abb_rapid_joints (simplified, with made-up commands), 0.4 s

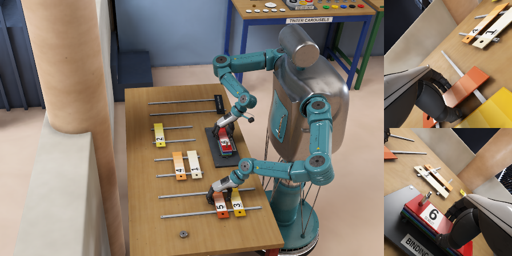R joints 89 14 -101 122 42 -97 109, 400 -2 65, 0 -1 -100, 100 1 0, 40, tips 15 19 124, 21 73 125, 4 74 126. L joints 82 74 -99 113 42 -46 60, 490 356 15, 0 1 -100, -100 0 0, 51, tips 15 -14 125, 21 -79 126, 4 -80 125. Torso joints 297. Base. Camera 822 1532 1333, -13 -78 -61, -99 15 2
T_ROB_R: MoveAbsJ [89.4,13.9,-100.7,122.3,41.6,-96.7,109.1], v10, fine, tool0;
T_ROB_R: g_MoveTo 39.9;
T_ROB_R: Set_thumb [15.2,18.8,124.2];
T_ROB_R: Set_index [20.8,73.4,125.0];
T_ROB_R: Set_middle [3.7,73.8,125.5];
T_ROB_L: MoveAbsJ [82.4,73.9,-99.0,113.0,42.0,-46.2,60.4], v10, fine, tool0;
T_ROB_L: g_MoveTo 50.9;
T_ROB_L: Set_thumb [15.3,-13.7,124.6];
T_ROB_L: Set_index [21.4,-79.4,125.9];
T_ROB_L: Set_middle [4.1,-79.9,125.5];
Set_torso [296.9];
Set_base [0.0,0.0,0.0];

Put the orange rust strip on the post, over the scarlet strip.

T_ROB_R: MoveAbsJ [89.4,13.9,-100.7,122.3,41.6,-96.7,109.2], v10, fine, tool0;
T_ROB_R: g_MoveTo 43.2;
T_ROB_R: Set_thumb [15.1,16.4,124.4];
T_ROB_R: Set_index [20.9,74.6,125.2];
T_ROB_R: Set_middle [3.9,75.0,125.6];
T_ROB_L: MoveAbsJ [82.4,73.9,-99.0,113.0,42.1,-46.2,60.4], v10, fine, tool0;
T_ROB_L: g_MoveTo 27.2;
T_ROB_L: Set_thumb [15.4,-18.4,124.7];
T_ROB_L: Set_index [21.4,-71.4,126.0];
T_ROB_L: Set_middle [4.1,-71.6,125.5];
